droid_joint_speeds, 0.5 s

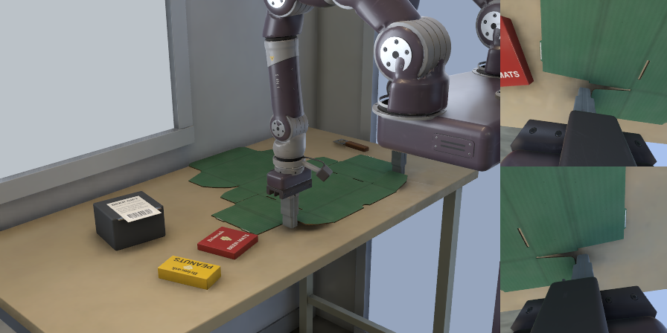R joints 7 43 45 98 0 -7 -6, 333 -224 799, 0 0 -100, -2 -100 0, 0. L joints 2 45 43 98 0 -6 -3, 341 199 799, 0 0 -100, -3 -100 0, 0. Torso joints 787. Base. Camera -543 1196 1426, 67 -66 -35, -71 -70 -3

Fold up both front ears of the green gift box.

[-0.11, -0.16, -0.02, 0.12, 0.03, 0.06, 0.09, 1.00, -0.11, -0.15, -0.01, 0.12, 0.01, 0.05, 0.10, 1.00, 0.000, 0.000, 0.000, 0.000]
